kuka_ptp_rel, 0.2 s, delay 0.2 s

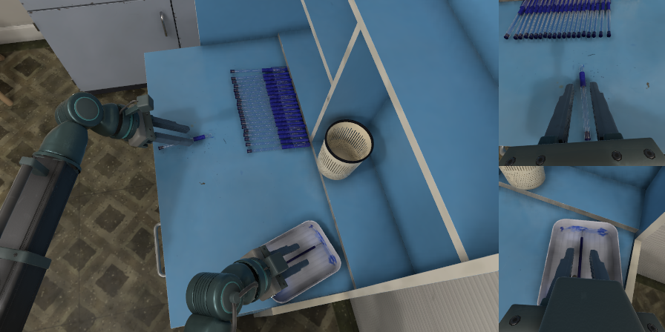R joints -25 36 65 -41 -63 62, 661 -41 32, 65 -34 -68, -46 -89 0, 24. L joints 24 92 130 43 -71 109, 751 315 29, 56 -46 -69, -64 -77 0, 25. Torso joints 454. Camera 495 -3 736, 36 20 -91, 56 -83 4

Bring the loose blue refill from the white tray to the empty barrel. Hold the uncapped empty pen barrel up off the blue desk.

R: PTP_REL {A1 0.25, A2 1.5, A3 1.5, A4 1.24, A5 -0.60, A6 -0.86}
L: PTP_REL {A1 -0.46, A2 0.4, A3 0.3, A4 -1.62, A5 0.04, A6 0.63}
